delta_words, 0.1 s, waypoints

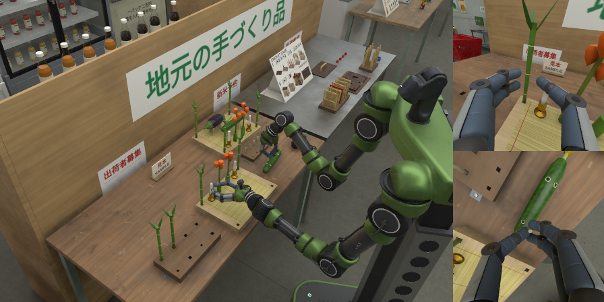R 254 1277 1521, 10 99 10, 99 -11 12, 0, tips 0 -6 145, 12 8 147, -12 2 145. L -10 1220 1211, -96 6 27, 27 -2 96, 24, tips 0 21 146, 12 -20 146, -12 -20 147. Base. Camera 1372, 2 64 77, 100 -3 0

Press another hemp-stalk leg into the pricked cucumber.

R left 8 down 6 near 6 cw 1t500506496i500493497m500498499 L left 1 tipaway 0 open 1t500500500i500499501m500500500 B500500500
